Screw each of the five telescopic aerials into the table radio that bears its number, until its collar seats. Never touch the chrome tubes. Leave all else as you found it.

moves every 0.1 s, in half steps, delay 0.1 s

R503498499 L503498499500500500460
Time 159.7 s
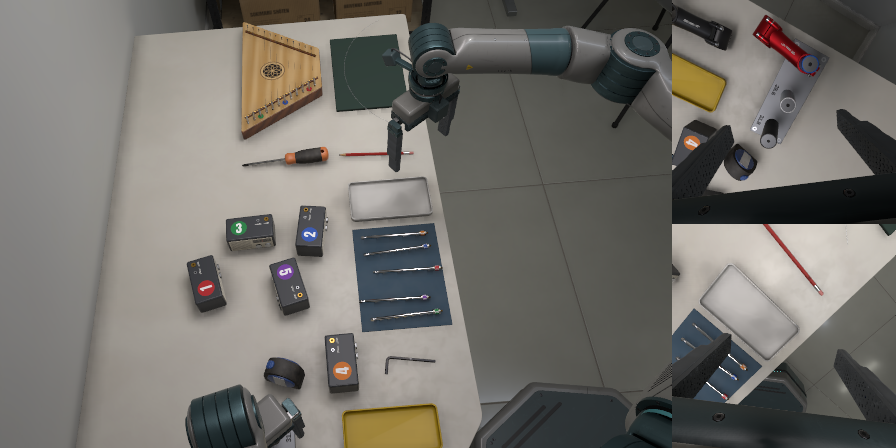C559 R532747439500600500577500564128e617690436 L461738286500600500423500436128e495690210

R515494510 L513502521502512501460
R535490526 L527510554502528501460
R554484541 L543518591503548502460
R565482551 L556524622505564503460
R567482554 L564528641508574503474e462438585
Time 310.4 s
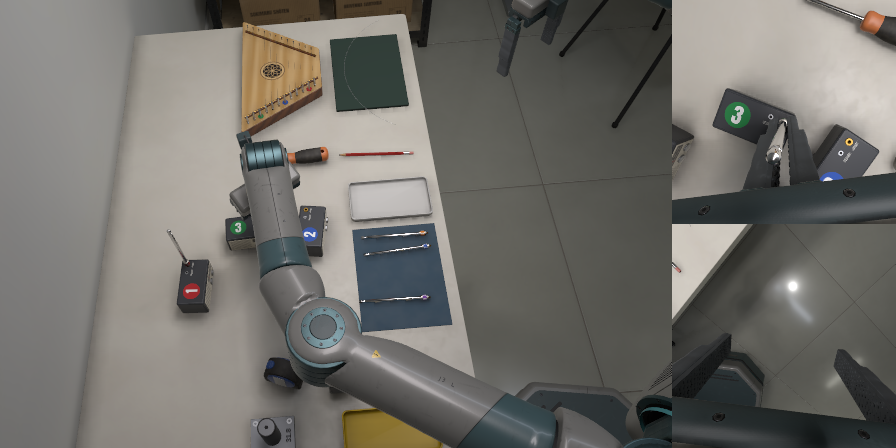C559 R590732487500600500577500564128e666683453 L451767412488597520584500554009e487697317

hold
L502506494498504499500
hold
hold
hold
L502508494498500499513
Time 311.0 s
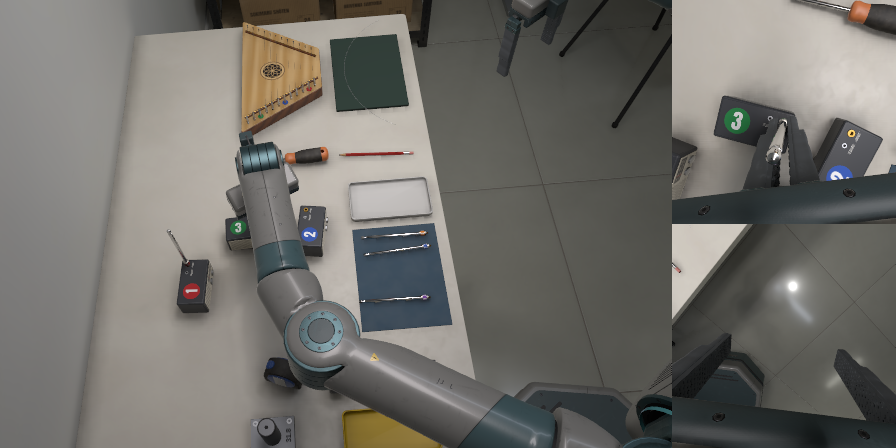C559 R590732487500600500577500564128e666683453 L451767412488597521587500550009e487697316

hold
hold
hold
L503494499500490500500
L504490501500458500500
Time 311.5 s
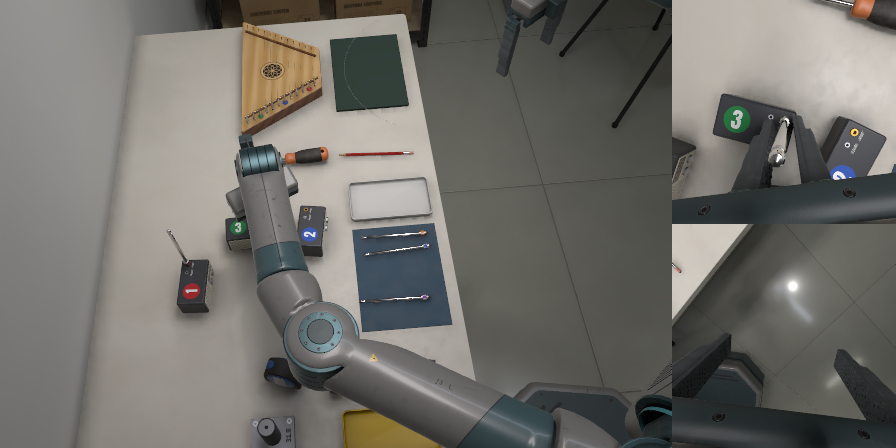C559 R589732487500600500577500564128e666683453 L451768411489597520587499550022e487698316

L503488502499420502500e517486536
L505490503499392502500e529482553
L503494502499378502500e539486572
L505496503500372500500
L503496502500372500500
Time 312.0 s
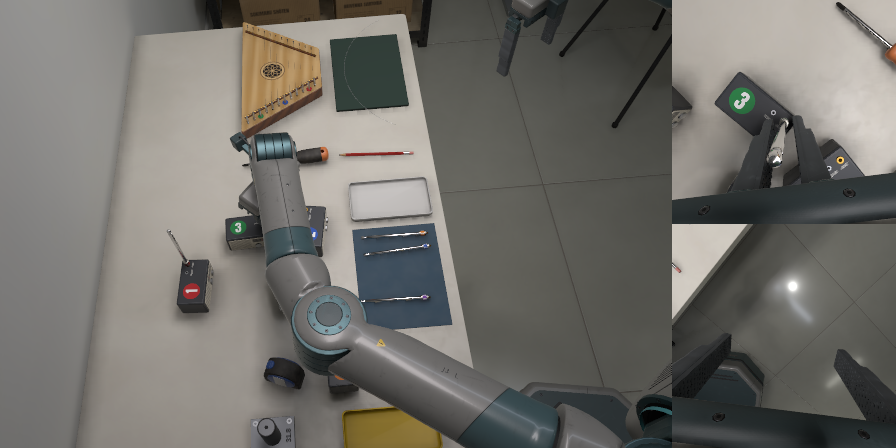C559 R590732487500600500577500564128e666683453 L451767412479597509542500591022e492695325

L502496501499380502500
L502498501499390502500
L503498499499410502500
L504498498501442503500
hold
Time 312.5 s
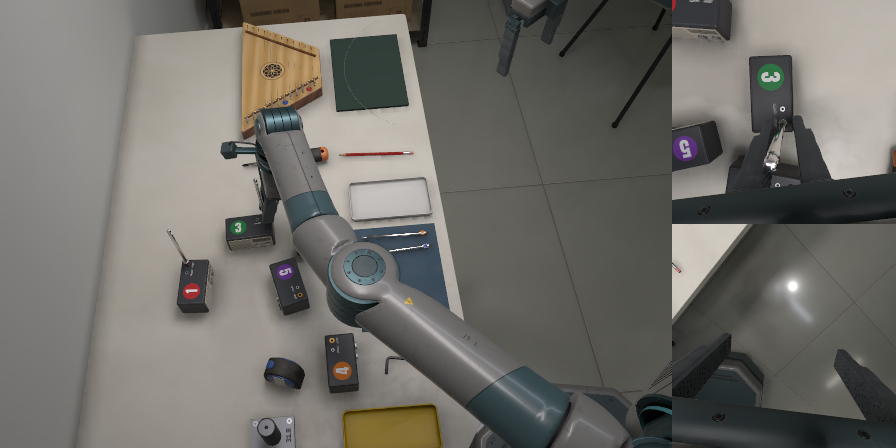C559 R590732487500600500577500564128e666683453 L451767413479597493471500596022e503696340

hold
L503498492500498500478
hold
hold
hold
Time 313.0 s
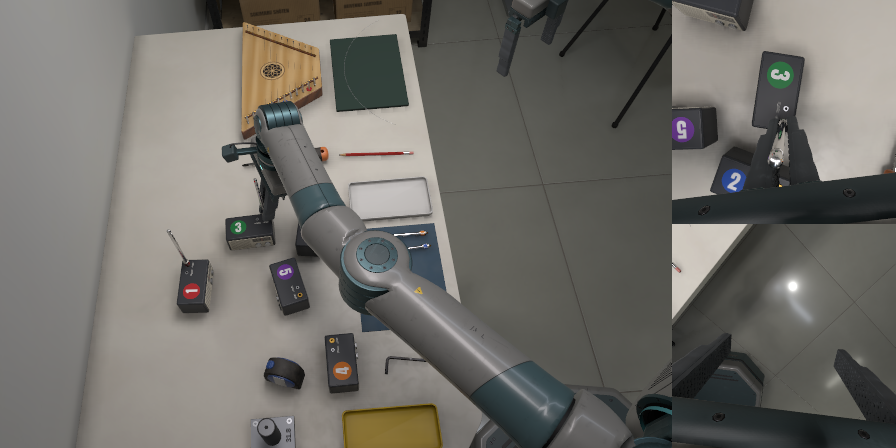C559 R590732487500600500577500564128e666683453 L451767413479597491459500591009e506696344

L503502495500514500500
L503506495500544500500
L503508492500578500500e442496435
L501508491501606498500e434496415
L502508489501626498500e433500412
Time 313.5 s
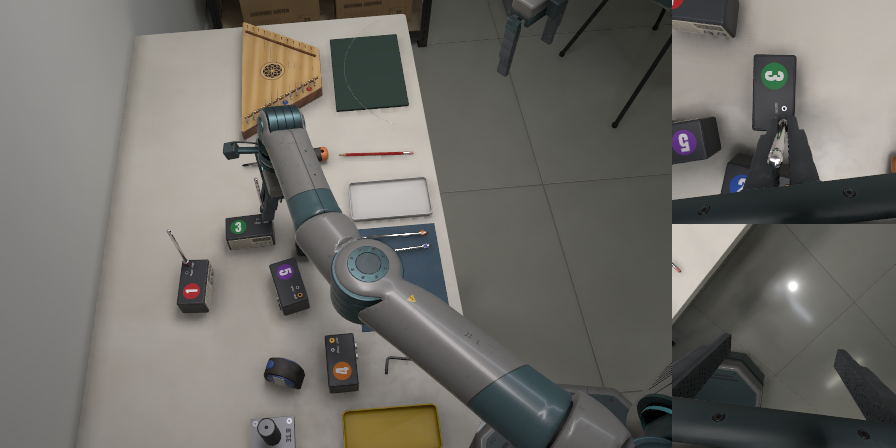C559 R590732487500600500577500564128e666683453 L451767413477597494477500597009e501696338

L502508489499636497500e446506416
L501508491499638497500e457512431
L501508491498634499500e470514448
L500508493498620499500
L500508493498582499500
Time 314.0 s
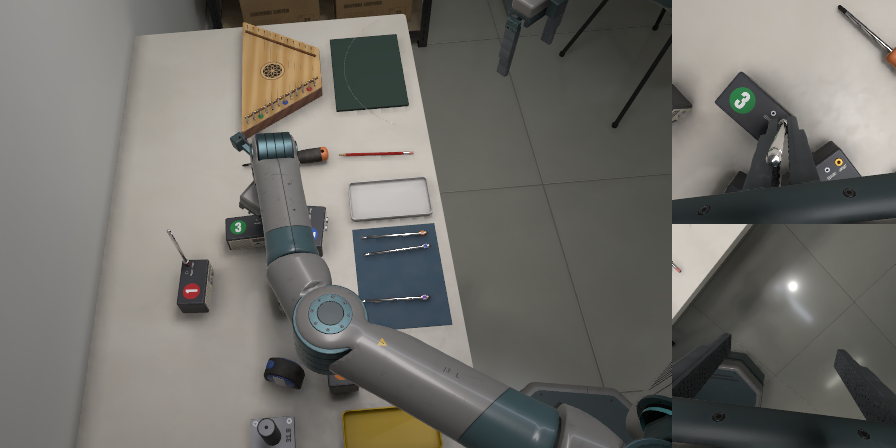C559 R590732487500600500577500564128e666683453 L451767412482597515563500577009e489695320

L502508494498544499500
L502508494
hold
hold
L502508494498502499513
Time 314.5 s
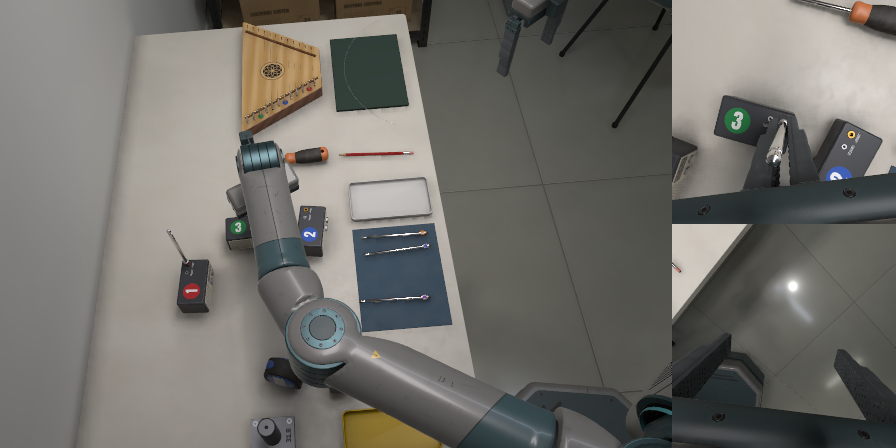C559 R590732487500600500577500564128e666683453 L451767412488597521586500550009e487696317

hold
hold
hold
hold
L503494499500474500500
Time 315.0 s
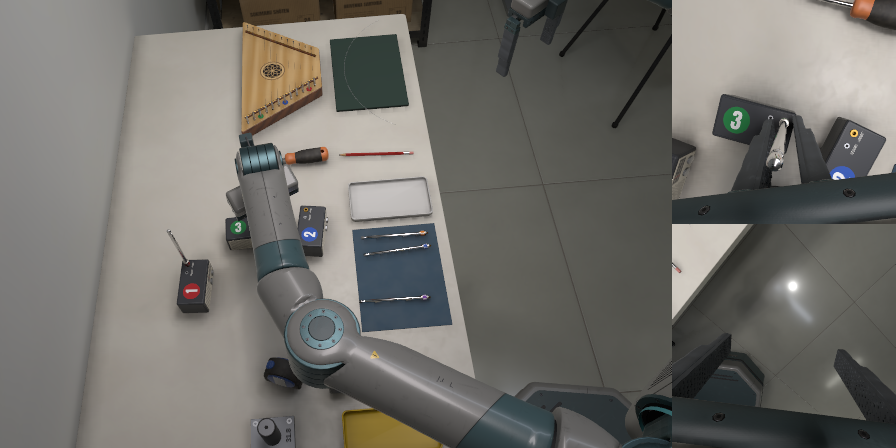C559 R589732487500600500577500564128e666683453 L451768411489597520587500550022e487697317

L504490501500436500500
L506490502500402500500
L504492501499384502500e533490555
L503494502501376503500e542490571
L502496504501372503500
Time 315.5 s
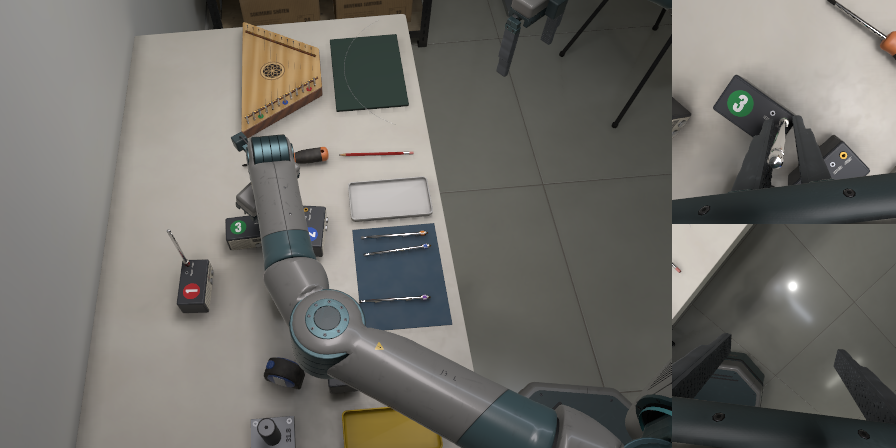C559 R590732487500600500577500564128e666683453 L451767412481597511550500587022e491695324

L502496504501374503500
L503496502500384500500
L503498499500396500500
L504498498499428502500
L502498497499460502500
